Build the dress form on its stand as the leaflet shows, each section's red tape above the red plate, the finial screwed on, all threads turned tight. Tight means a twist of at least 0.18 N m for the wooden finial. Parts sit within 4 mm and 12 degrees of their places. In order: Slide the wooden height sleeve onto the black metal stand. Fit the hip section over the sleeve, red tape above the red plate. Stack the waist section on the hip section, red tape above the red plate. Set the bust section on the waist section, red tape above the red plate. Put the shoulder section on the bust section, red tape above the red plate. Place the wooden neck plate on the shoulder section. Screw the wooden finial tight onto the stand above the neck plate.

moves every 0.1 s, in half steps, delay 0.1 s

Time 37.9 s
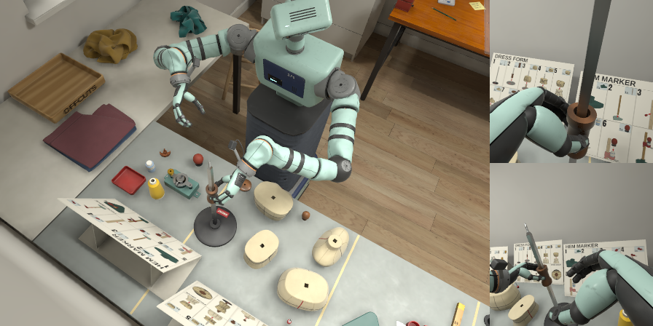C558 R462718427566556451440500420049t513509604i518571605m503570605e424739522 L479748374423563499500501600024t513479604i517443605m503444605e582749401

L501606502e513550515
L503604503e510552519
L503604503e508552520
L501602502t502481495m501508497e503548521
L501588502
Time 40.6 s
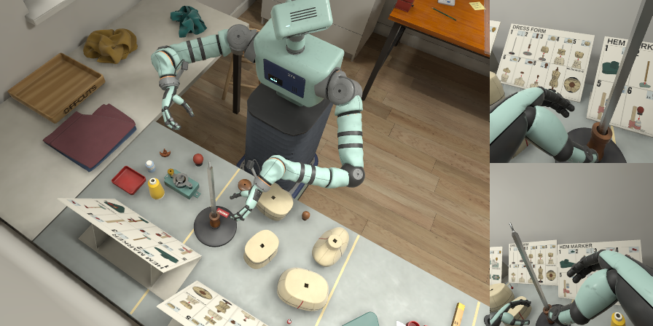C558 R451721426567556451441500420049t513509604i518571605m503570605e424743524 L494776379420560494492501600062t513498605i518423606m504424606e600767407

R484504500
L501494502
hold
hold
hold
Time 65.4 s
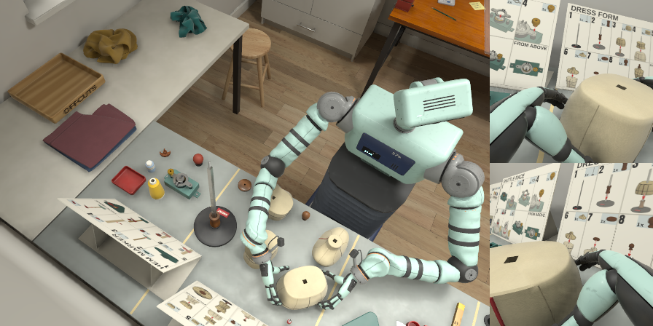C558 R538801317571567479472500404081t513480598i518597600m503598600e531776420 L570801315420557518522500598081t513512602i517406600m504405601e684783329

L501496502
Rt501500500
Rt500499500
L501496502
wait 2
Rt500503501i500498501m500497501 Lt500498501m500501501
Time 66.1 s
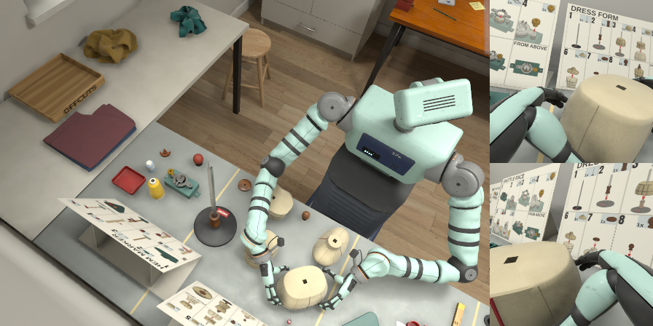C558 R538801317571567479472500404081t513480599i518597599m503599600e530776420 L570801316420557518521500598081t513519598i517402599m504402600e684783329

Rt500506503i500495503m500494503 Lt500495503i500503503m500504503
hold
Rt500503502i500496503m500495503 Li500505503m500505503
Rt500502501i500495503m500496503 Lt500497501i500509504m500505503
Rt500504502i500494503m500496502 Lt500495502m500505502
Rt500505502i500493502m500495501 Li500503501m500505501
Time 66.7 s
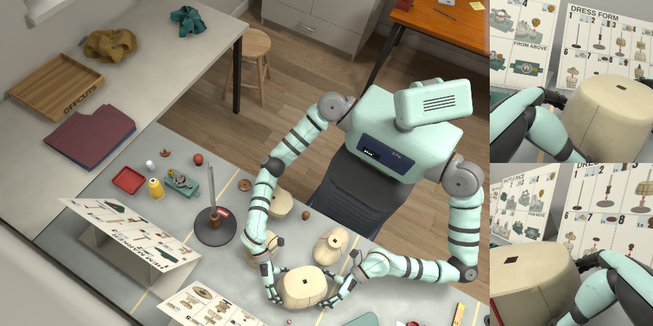C558 R538801317571567479472500404081t513486601i518592603m503592604e530776420 L570801316420557518521500598081t512514601i517407602m504408604e684783329

Rt500503501i500499500m500494500 Li501500500m500505501
Rt501500500 Lt500501500m500505500
Ri500501500m500495500 Lt501500500m499500500
Rm500495500 Lt501494502i500505502m500502500
Rm500499500
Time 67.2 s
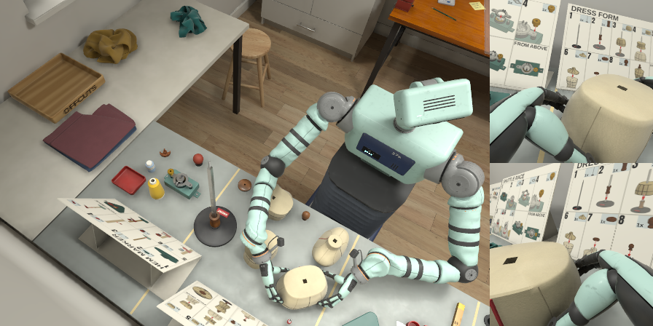C558 R538801317571567479472500404081t512486602i518591603m503585605e530776420 L570801315420557518521500598081t512513602i518408603m504413605e684783329

Rt500509503i500495502m500498501 Lt500493502i500505502m500504501
hold
Rt500509503m500497500 Li500505502
Ri500496501m500496500
hold
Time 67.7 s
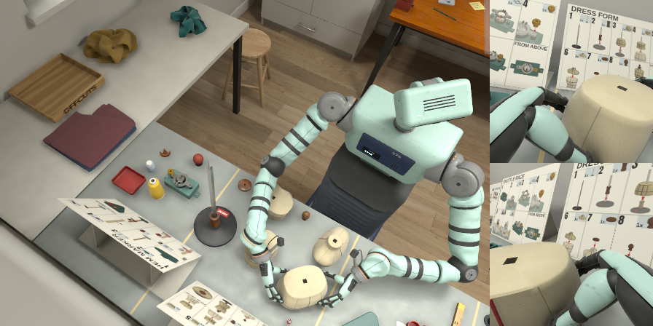C558 R538801317571567479472500404081t512488603i518590604m503584606e530776420 L570801316420557518521500598081t512511603i518410604m503413606e684783329

L500498502
Rt501508502
R504496501 L500496502
R504486501 L500486502
R504470501 L500470502
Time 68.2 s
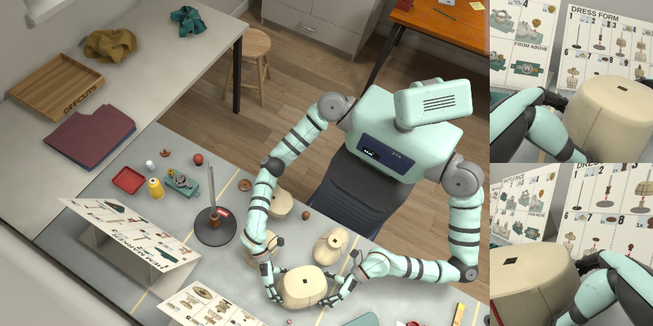C558 R538800317571567479472500404081t511489603i517589604m503583605e530776419 L570800315420557518521500598081t512510603i518411604m503414606e685783329

R503440503 L499440504t501491503i500506502m500505500
R503412503 L499412504e486464470
R503398503t503506502 L499396504e482454463
R501392502 L497392503e478452464
R501392502 L497392503e475450465
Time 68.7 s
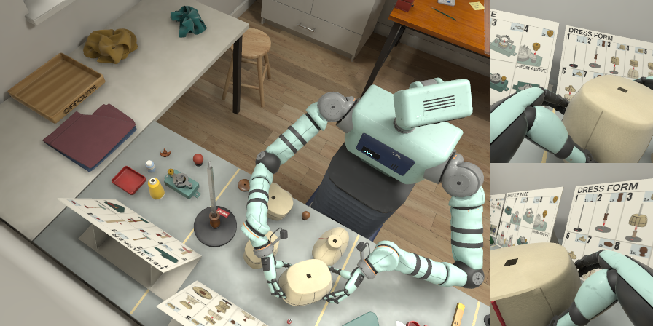C558 R538781317571567479472500404081t510489603i517589604m503584605e525770419 L571781315420557518521500598081t511510603i517412605m503416606e683776323

R503392503 L499392504e475446467
R506394512500504500500t505506502 L500394508500504500500e477442468
R509398525500508500500 L501398513500508500500t503491503
R510406537499512498500 L504404519500514502500
R511412548499518498500 L504410526500518502500
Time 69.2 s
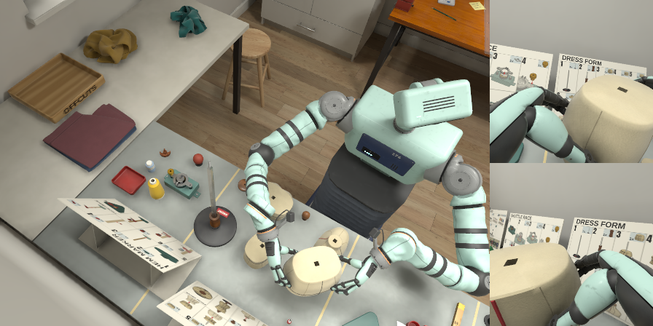C558 R538754320570568476467500405081t511489603i517589604m503584605e518756419 L571754317421557521525499597081t511510603i517413605m503417606e677761315

R514416555500520500500 L505414530500520500500
R517418557500520500500 L505416532500522500500
R519422560500522498500e475460535 L504420534500524502500
R520426562500524498500e479458536 L504424534500526502500
R522430567500526498500 L504430538500528500500
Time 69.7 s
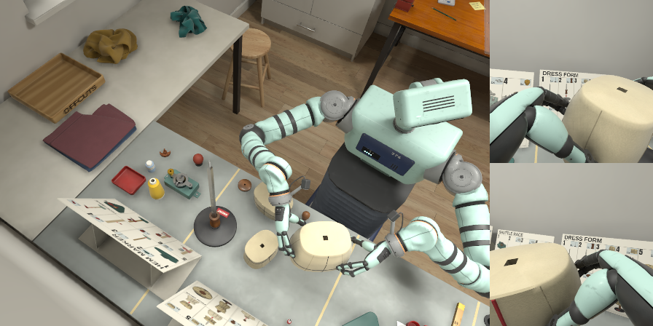C558 R541732334563567462449500414081t511489603i517589604m503584605e510745430 L573733325426557536544500590081t511509603i517413605m503417606e676747310

R525434571500526500500 L503432542500528500500
R526438576500526500500 L502436544500528502500
R525440571500526498500 L502440544501528502500
R518462545500518498500 L501460529502520500500
R509484516 Lt505491503i501503501
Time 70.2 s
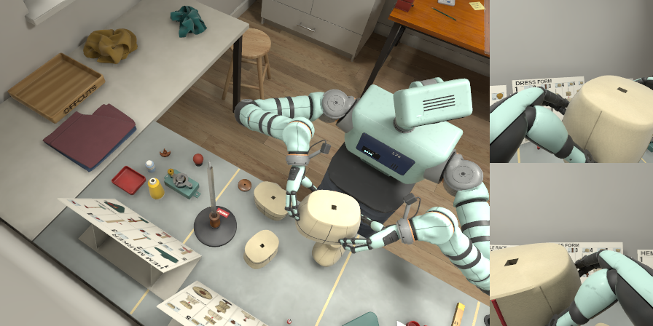C558 R546716352552567447429500430081t511490603i517589604m503584605e505729444 L574716336438557554565500576081t511510603i517413605m503417606e673736309

L499494504
hold
hold
Rt505505502i499496502 B501493496
B502481489
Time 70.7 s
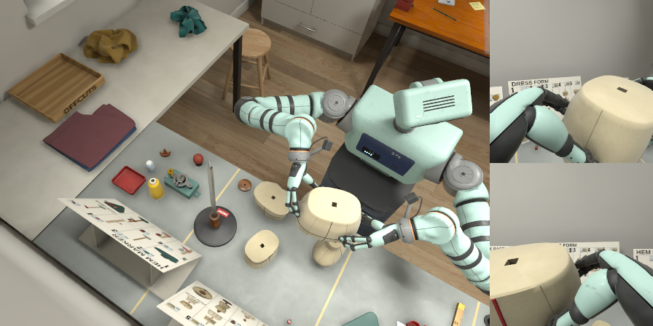C558 R546716353552567447428500430081t511490603i517589604m503584605e505727445 L574716336439557555567499575081t512509603i517413605m503417606e673735309

B503467481
B503455474
B504447469
B504443466
B504443466
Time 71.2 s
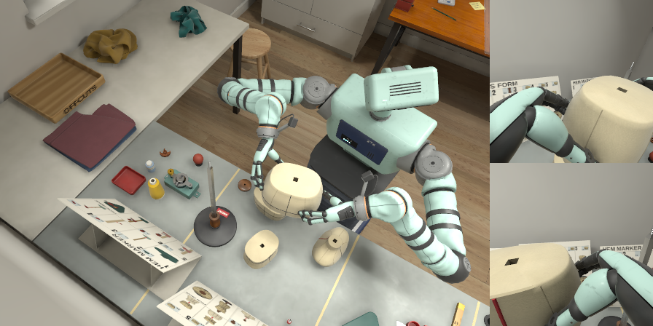C558 R519716375547567442422500437081t512489603i516589604m503584605e489727468 L545716356445557560573499568081t512509603i517413605m503417606e645735318

B504448469
B504456474
B503467480
B502480488
hold
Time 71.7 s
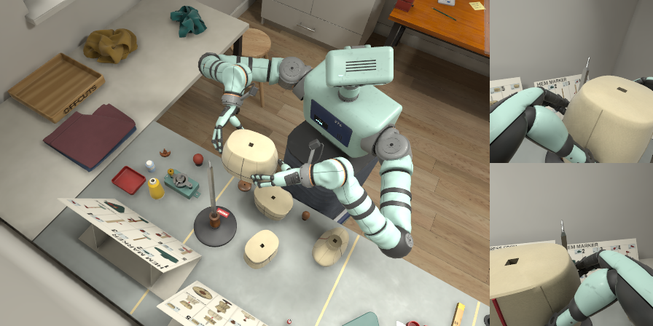C558 R493716402541567438416500445081t512489603i516589604m503583605e472726498 L517716380451558565580499560081t512509604i517413605m503417606e611735332

hold
Rt503505501i501497501
hold
Lt502491502
hold
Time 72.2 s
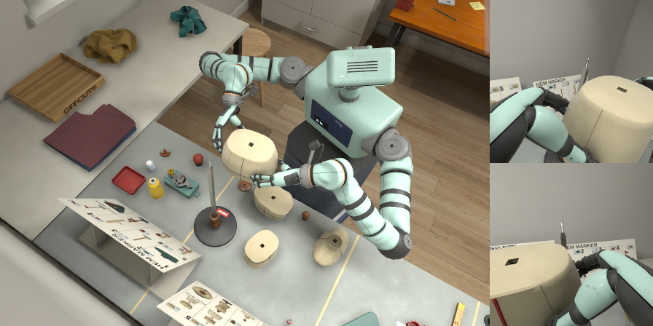C558 R494716401540567438416500446081t511489603i516589604m503584605e471726500 L518716379451557566580499560081t512509604i517413605m503417606e609735334

hold
hold
hold
hold
hold
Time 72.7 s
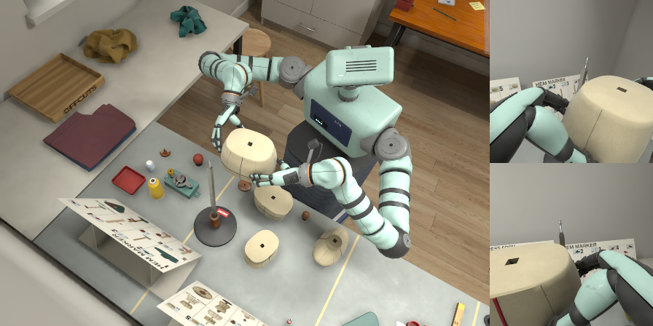C558 R493716402540567438416500446081t511490603i516589604m503584605e471726500 L517716379451557566580499560081t511509603i517413605m503417606e609735334

hold
hold
R497456495500502502500 L492454498500502502500
R490414491 L483412492498504501500
R490400491498502501500 L481400492498504501500
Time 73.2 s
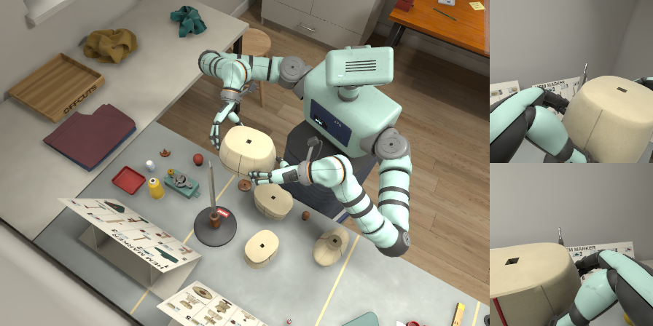C558 R492710401539567437416500446081t511490603i517589604m503584605e471724499 L516710378451557566580500560081t511509603i517413605m503417606e608733334

R490400491496504501500 L481400494499504504500
R488398491496504501500e512450458 L481398494e454446520
R484402488498504501500 L478402491499502504500
R469424476 L462422479497502503500
R453448464498502501500 L446448469
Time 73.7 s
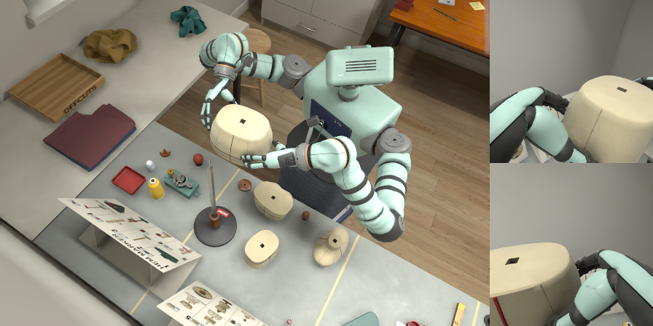C558 R486684398537567436414498449081t512490603i517589604m503584605e474709490 L510684374453558566582502557081t511509603i517413605m503417606e597716338

R437474455 L433472460500500502500
R431492451 L426492456
R437506455 L431508461
R449514464 L446514469
R474510480t502504502i502495502 L471510485
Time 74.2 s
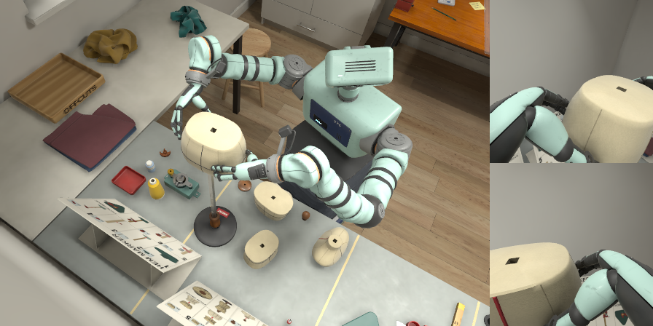C558 R468681386537567435414498449081t512490603i516589604m503584605e476707478 L491681362453558567583502556081t512509603i517413605m503417606e584710346

hold
hold
hold
R502504499499500498500 L501500504500500498500
R500512498499498496500 L499508504
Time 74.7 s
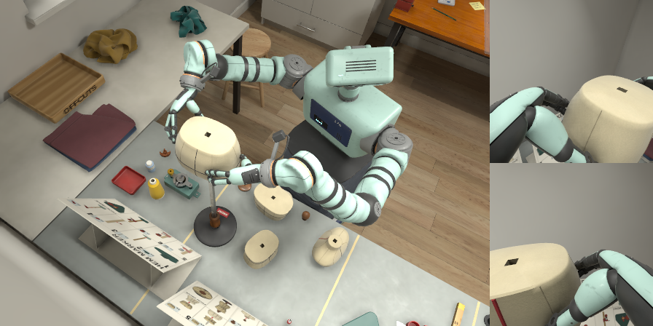C558 R466682384536566435414497450081t511490603i517589604m503583605e476708476 L489682361453558566582502557081t511509603i517413605m503417606e582711347

R502524499i500497501 L499522506
R506536499 L501534506500500500500
R506542499 L503540505
R506548499 L503548505
R506566499e489554512 L501564506
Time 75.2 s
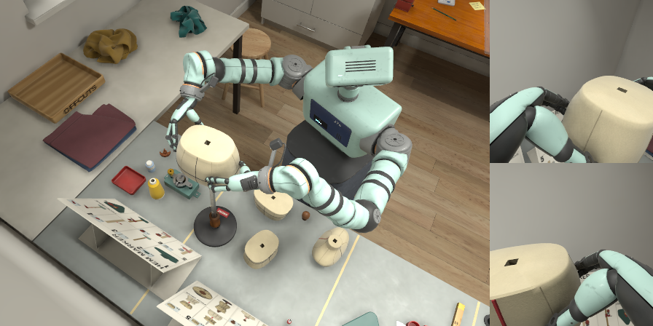C558 R466692384537566434414498449081t511489603i517588604m503583605e474714478 L489691361453559566582501557081t511509603i517413605m503417606e583716345

R504584499e489566514 L501582506
R504596499 L501596504
R504606499 L501606504
R506608499 L501608504
R506608499 L501608504t504491503e516582504
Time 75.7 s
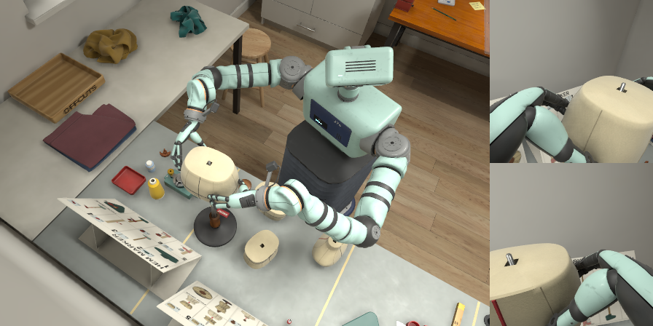C558 R466718384537566434414498449081t511489603i517588604m503583605e471731485 L489717361453558566582502557081t511509603i517413605m503417606e589734341

R504608499 L501608504e515582508
R504608499 L501608506e516578512
R504610499 L501608506
R506608499 L503606507
R506610499 L501608506
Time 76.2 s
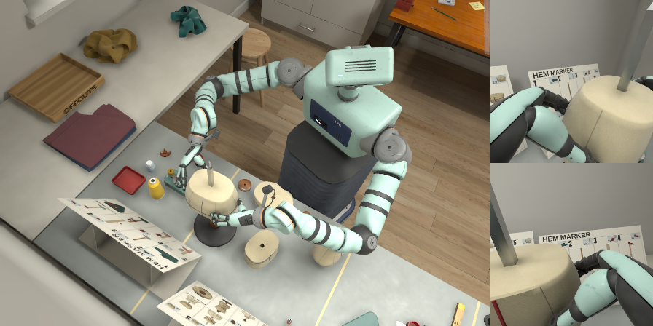C558 R466748384538566435414499449081t511489603i517588604m503583605e473750492 L489748361453558566582501557081t512509604i517413605m503417606e595755342

R504606499 L501606506
R504588499 L501588506
R506568499 L501566506
R506546499 L501544506
R506528499 L501526506
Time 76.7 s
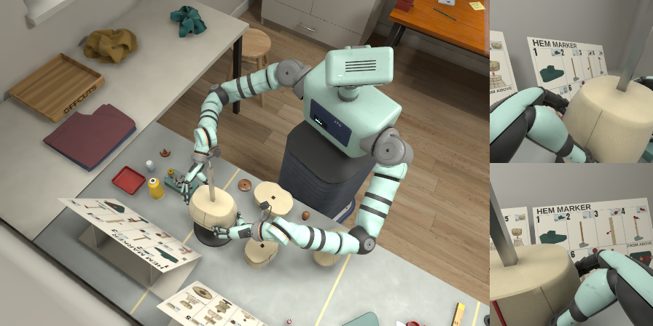C558 R466772384538566435414499449081t511489603i517588604m503583605e478765496 L489772361453559566582501557081t512509604i517413605m502417606e600770347

R506512499 L501512506
hold
R504500499
Lt502491502i502504501
Rt503504501i500498500m500498500 Lt501494502i501503501
R504498499t501501500i500499500m500499500 L499496506t500498500i500501500m500501500
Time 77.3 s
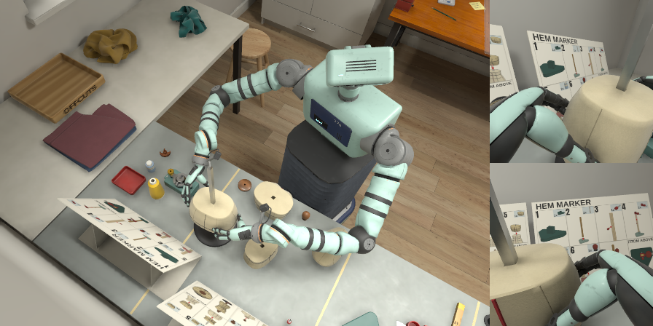C558 R466775384538566435414499449081t511489603i517588604m503583605e479767496 L489775361453558566582501557081t512509604i517412605m503416606e600772348

Rt500499500i500501500m500501500 L499494506t500501500i500499500m500499500
R504496499i500502499 Lt500501500i500498499m500498500
Rt500498499i500503499m500502500 L501494504t501501500i500497499m500497500
R504494501t500498499i500503498m500503500 Lt501502499i500497498m500497500
R503492505t501494497i501509496m500508499 L504492501t501505497i501491496m500493498
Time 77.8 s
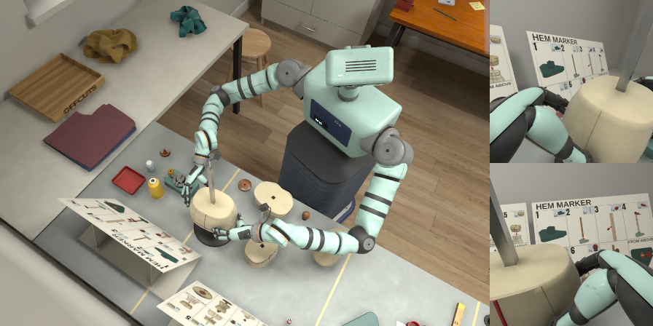C558 R466775384538566435414499449081t511487602i516590604m503585605e479767496 L489774361453558566582501557081t511512603i516411604m502414606e600772348

R494484517t501490495i501512492m501516493 L511482488t501510494i501489493m501487494
R485472529t502491494i501512492 L520470474t501510494i501488492m501486493
R482446533t501495496i501506495 L523446470i501493494
R486424532 L525426471500498500500i501496497
R504414526500496500500t504499500 L533426471500492500500i501499500
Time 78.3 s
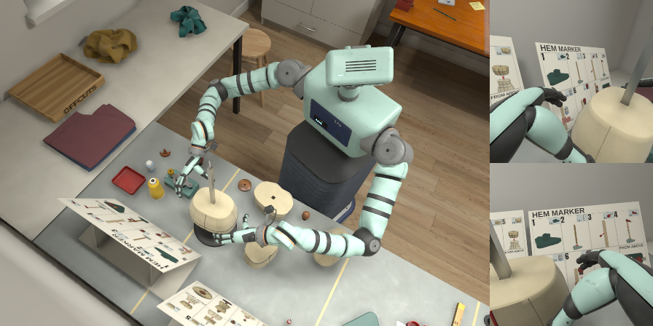C558 R463766390538566435414499449081t512477596i518601596m503601599e477762500 L493766356453558566582501557081t513523597i517399597m503399599e602768345

R524414520499492498500t504500499 L544436469500484500500t500500499
R547422511497488497500t498500499 L555458466502474500500e547490482
R563430504497486497500t498501499 L563478465502466500500
R568434499497484495500 L565486468502462500500
R570434500495484495500 L565488468500462500500
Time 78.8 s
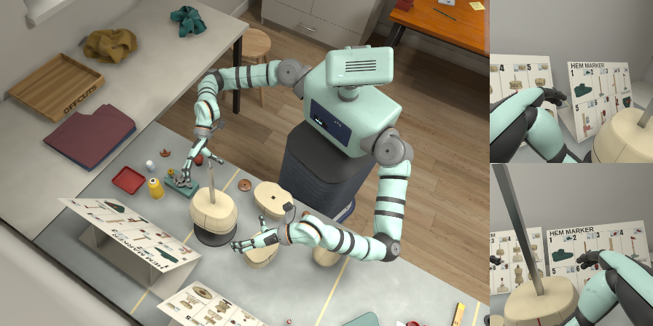C558 R473745393545563437419499441081t513478596i518601596m504602598e473751503 L506754346439558554566501575081t513523596i518399597m503398598e614762339

R569434502495484495500e494478480 L565488468500462500500
R569434502495484495500t500499500e495478476 L564488470502464500500
R570436500495484495500 L563488469502464500500
R570436500495484495500 L563488467500462498500
R569434502497482495500 L563488467500462498500
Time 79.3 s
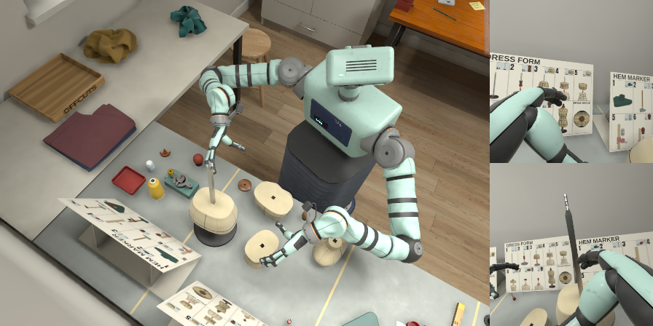C558 R493728393557558442429500430081t513478596i518601596m504602598e471743498 L523751336423557529536500593081t513523596i518399597m503398598e631760338

R565438503497484497500 L558490470500464500500
R541462501497490497500 L537492484500478500500
R514486501
L500498500
hold
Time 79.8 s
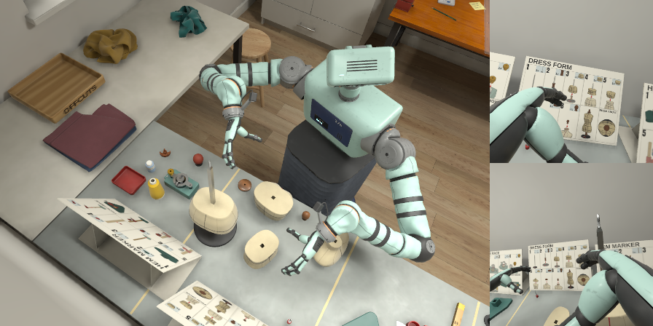C558 R504718393563556446435500424081t513478596i518601596m504602598e471736493 L533749330419557513516500599081t513523596i518399597m503398598e638758338

hold
hold
R501498504 L501498504
R501498504 L501498504
hold
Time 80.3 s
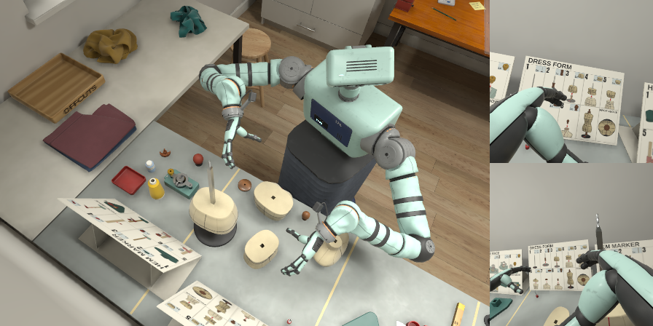C558 R504718393563556446435500424081t513478596i518601596m504602598e471736493 L533750330419557513516500599081t513523596i518399597m503398598e638758338

hold
B500497501
B500491504
B500482509
B501472514
B501463518
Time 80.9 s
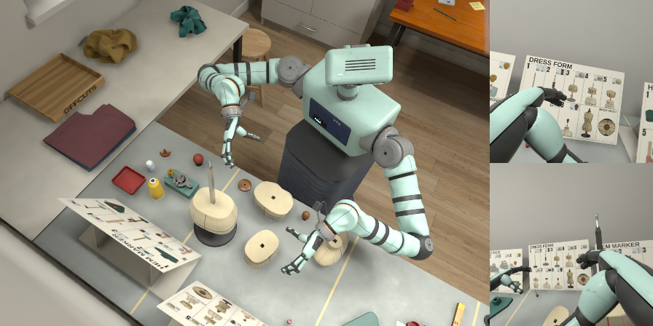C558 R503718394564556447436500423081t513478596i518601596m504602598e468736494 L533750332419557512514500599081t513523596i518399597m503398598e637758341

B501455521
B502448525
B502442528
B502438530
B502435532
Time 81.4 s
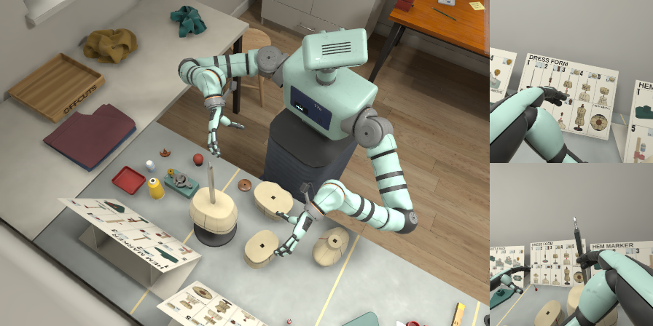C558 R491718405569556453443500418081t513478596i518601596m504602598e447736501 L526750345418557505506500600081t513523596i518399597m503398598e630758364

B503434533
B503433532
B502434532
B502437531
B502442528
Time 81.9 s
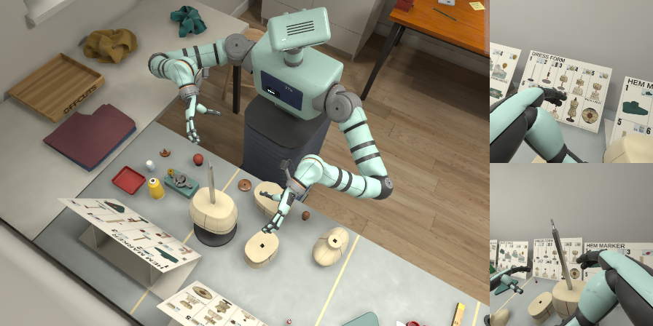C558 R473718417574555462454500411081t513478596i518601596m504602598e418736507 L516750363418557494493500600081t513523596i518399597m503398598e617758394

B502447525
B501454522
B501462519
B501470515
B501479510
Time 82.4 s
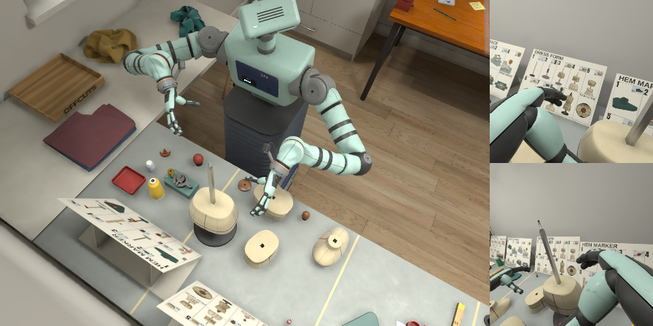C558 R458718426577555469463500407081t513478596i518601596m504602598e396736509 L506749375419557487484500599081t513523596i518399597m503398598e604758415

B500489505
hold
hold
hold
hold
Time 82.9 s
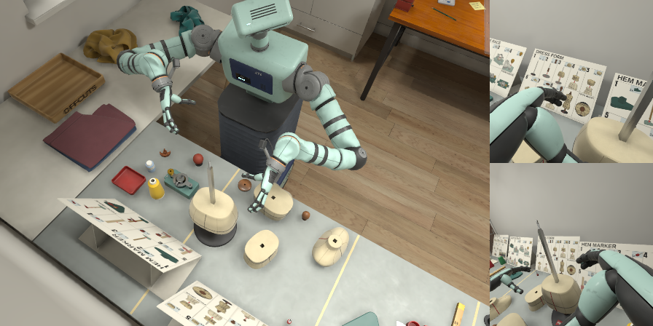C558 R456718427578556471465500406081t513478596i518601596m504602598e391736509 L504750377419557485482500598081t513523596i518399597m503398598e601758419

hold
L513520487501488494500t500501499i500499499m500499499
L530546468505474489500
L533554463507470487500
L533554463507470487500
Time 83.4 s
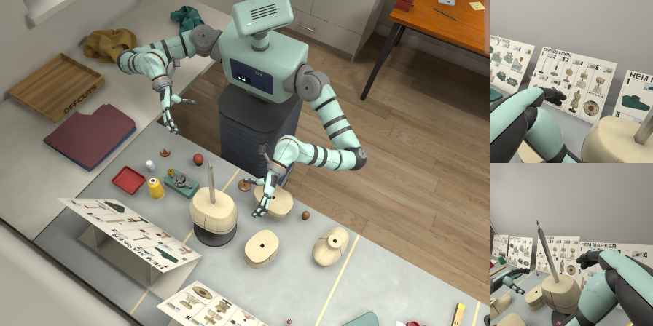C558 R456718427578555471465500406081t513478596i518601596m504602598e391736509 L508755373423561479473499596081t512523596i518398596m503397598e601759420

L533554463505470487500t501501500
L531554464505468487500
L531554464505468487500
L533554463505470487500
L534554461505470487500
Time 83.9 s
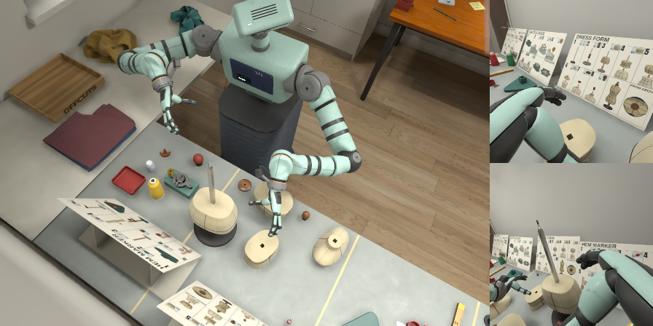C558 R456718427578556471465500407081t513478596i518601596m504602598e391736509 L517771361440571463446498584081t513524596i518398596m503397597e598764420

L529550464505472489500
L517528479504482493500
hold
L501496502
hold
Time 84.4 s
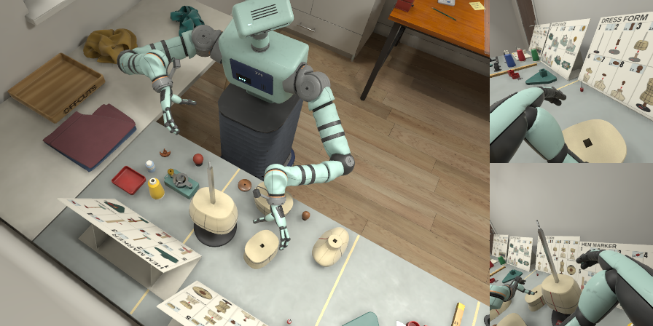C558 R456718426578556471465500406081t513478596i518601596m504602598e391736509 L524782353453577456431500572081t513524596i518398596m503397597e593768420

L500502502t500498502i500503502m500503502
L495522497t500496503i500502501m500502501
L490544491t500488505i499508503m500505501
L488554489t500497501i500502502m500502502
L490552489t500494502i500505502m500503501
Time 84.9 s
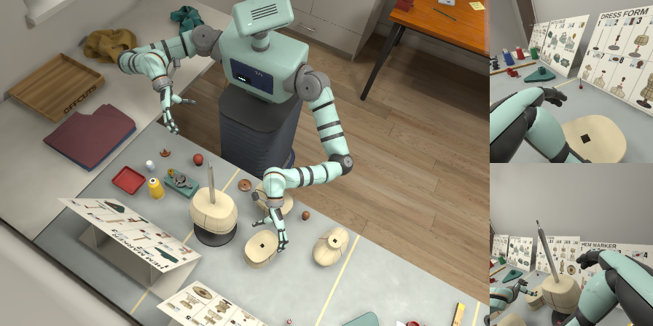C558 R456718427578556471465500407081t513478596i518601596m504602598e391736509 L522788352454577456431500572081t513520599i518401598m503400598e592770421

L491538494t501483504i500511504m500507502
L495524497498502500500t500503499i500499500m500500501
L496520499t500498501i500502501m500502501
L496520499500500500500t499511496i500494498m500496500
L498510500t500507497
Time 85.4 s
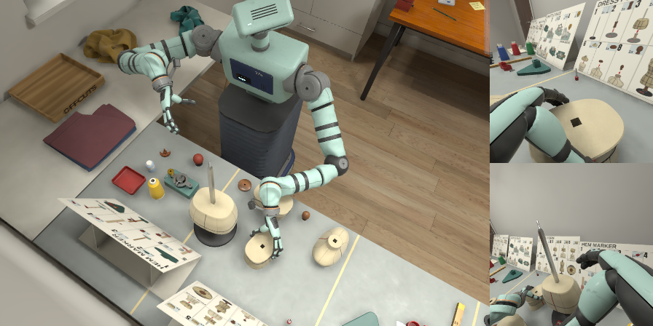C558 R456718427578556471465500406081t513478596i518601596m504602598e391736509 L520799350453577456432501573081t513513601i518405600m503403601e590774422

Li500496498
hold
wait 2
Li500501500
L500496500
hold
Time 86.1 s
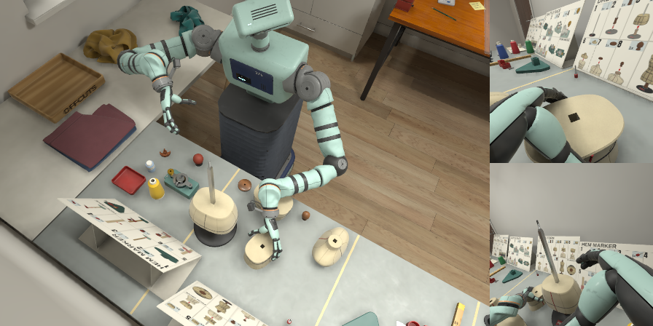C558 R456718427578556471465500406081t513478596i518601596m504602598e391736509 L520800350453577456431500573081t513520598i518402598m503401601e589775422

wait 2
Lt500495503i500502502m500506503
hold
Lm500506503
Lt500502499i500499500m500505503
Lt500503498m500505502
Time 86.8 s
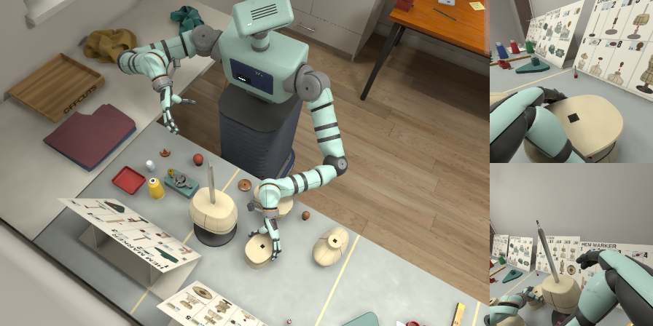C558 R456718427578556471465500406081t513478596i518601596m504602598e391736509 L520800350453577456431500573081t513517600i518403600m503407603e589774422

Lm500505501
Lm500505500
Lt500494502i500506502m500502500
Lt500480506i499515505m500506501
Lt501468507i499522506m500511502
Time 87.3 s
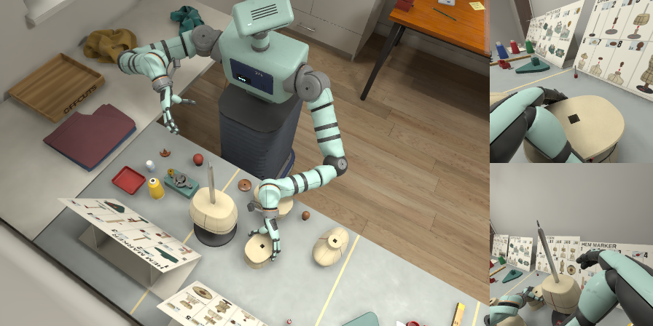C558 R456718427578556471465500406081t513478596i518601596m504602598e391736509 L520800349453577456431500573081t513519599i518403600m503412605e589774422

Lt501468505i499522505m500514501
Lt500470503i499522504m500516500
hold
L500498500m501517500
Li499521504
L500494500
L501486502
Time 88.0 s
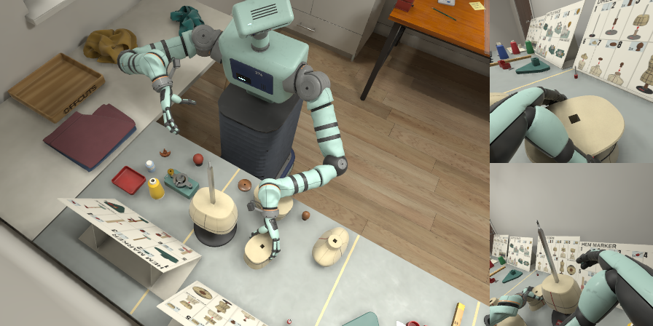C558 R456718427578555471465500406081t513478596i518601596m504602598e391736509 L520800350454577456431501573081t514508602i518409602m503413606e589774422

L501472502
L501458502
L500438502t499476502i499523505m501519500e497478485
L500412502e495468478
L499398504e489468477
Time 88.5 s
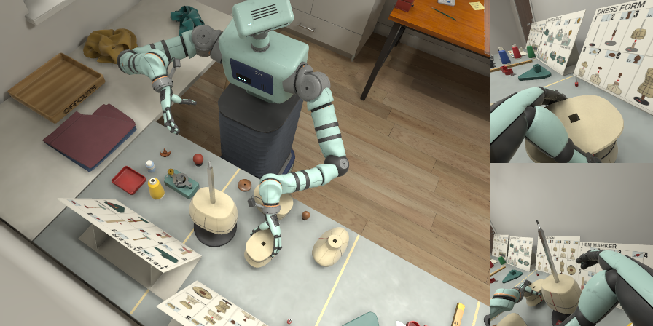C558 R456718427578556471465500406081t513478596i518601596m504602598e391736509 L520789349453577456431500573081t514507603i519407601m503411605e589772420

L500394502e485468476
L496398507500504500500e485466478
L494400517500510500500e490466481
L492406527500518500500e496466483
L488416536500524500500e503468486
